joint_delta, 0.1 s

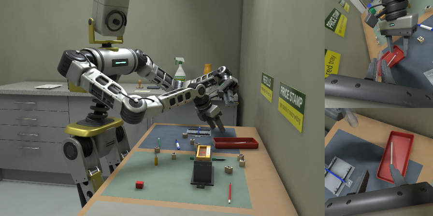R joints 57 -2 -65 74 -134 68 7, 507 152 922, 31 47 -83, 84 -54 0, 55. L joints 35 44 -15 89 -86 76 -106, 533 232 1026, 36 -76 -54, -69 17 -70, 13. Torso joints 448. Base. Camera 885 -1071 1262, -46 87 -20, 88 47 0

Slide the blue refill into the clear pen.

R503499494504555497414499 L500500500500500500500487
